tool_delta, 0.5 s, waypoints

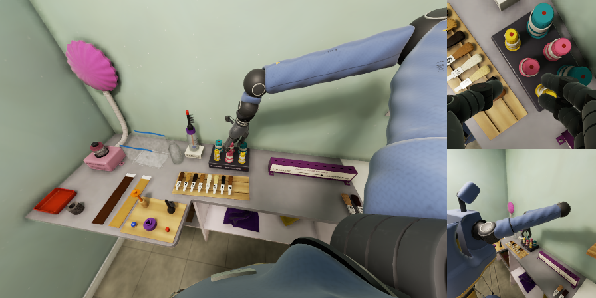R 47 540 578, -18 96 20, 70 -2 72, 50, tips 0 -37 177, 15 35 178, -15 35 178. Head -19 44. Camera 755, 0 70 71, 100 0 0

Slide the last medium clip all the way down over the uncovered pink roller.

R489491486500499500499t500500500i500500500m500501500
